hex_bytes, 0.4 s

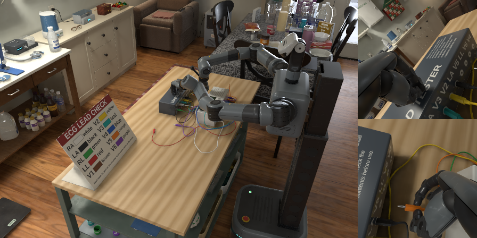R 112 1085 1830, -48 84 -27, 55 53 65, 0, tips 17 34 108, 25 55 109, 6 45 63, -14 43 56. L -11 1030 1777, -16 96 25, 51 29 -81, 0, tips 14 -48 121, 24 -51 125, 6 -53 125, -13 -51 121. Base. Camera 1129, 0 57 82, 100 0 0

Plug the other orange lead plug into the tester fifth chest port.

8568138868018287E6FFF800800800800800800800800800800800800800800800800800800FFF800800800800800800800800800800800800800800800
